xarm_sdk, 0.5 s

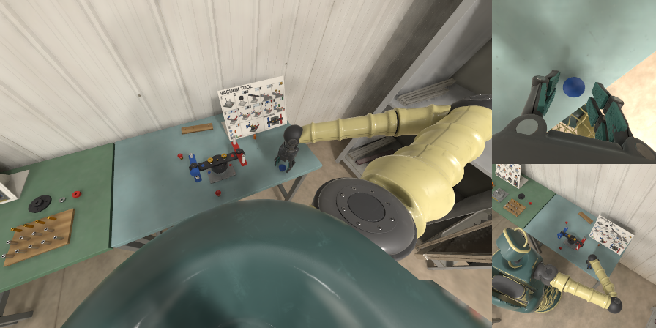R 408 -474 58, 0 0 -100, -94 -35 0, 59. Base. Head -33 57. Camera 109 -39 804, 46 -30 -84, -54 -84 0
arm.set_servo_cartesian([408.0, -474.0, 58.2, -179.8, -0.1, -69.7])
arm.set_gripper_position(448)
base.move(0.0, 0.0, 0.0)
head.move(-32.8, 56.6)

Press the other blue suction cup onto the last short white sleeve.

arm.set_servo_cartesian([408.6, -472.8, 45.3, -179.8, -0.1, -69.7])
base.move(0.1, 0.0, 0.0)
